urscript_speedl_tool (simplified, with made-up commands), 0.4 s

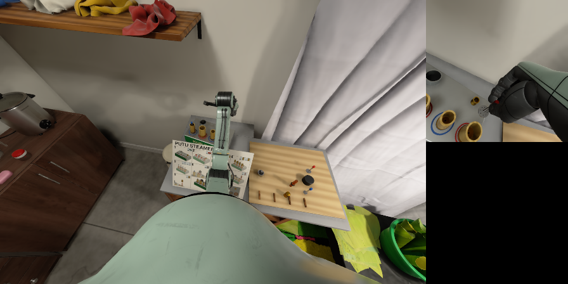R 93 619 636, 1 100 0, 40 -1 92, 1, tips 20 45 148, 31 63 150, 8 68 149, -14 52 67. Base. Camera 1648, 2 80 60, 100 -2 0

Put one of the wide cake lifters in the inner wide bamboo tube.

speedl(in_tool([0.217, -0.074, 0.011, 0.01, 0.00, -0.17]), a=5)
rq_move(254)
set_thumb([0.000, 0.000, 0.000])
set_index([0.000, 0.000, 0.000])
set_middle([-0.002, -0.003, 0.000])
set_ring([0.000, 0.000, 0.000])
set_base([0.000, 0.000, 0.000])
